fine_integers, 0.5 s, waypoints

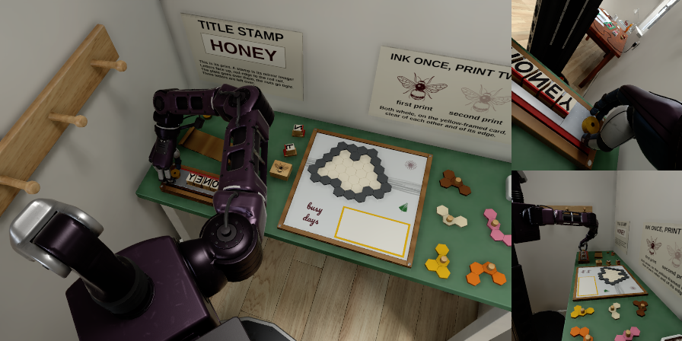R 473 -147 43, 0 0 -100, -63 78 0, 30, tips 13 18 105, 20 61 106, 5 60 106, -9 34 56, -18 33 50. Base. Camera -216 -122 980, 51 -19 -84, -49 -87 -10
47289,-14685,4268,10485,-29586,-42,2985,1291,1806,10480,1964,6064,10572,532,6039,10561,-865,3365,5551,-1782,3256,4983,0,0,0

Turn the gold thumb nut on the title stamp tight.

47316,-14713,4256,13216,-28476,96,3009,1299,1814,10481,1961,6047,10570,533,6009,10568,-876,3441,5481,-1738,3263,4933,-5,-2,9
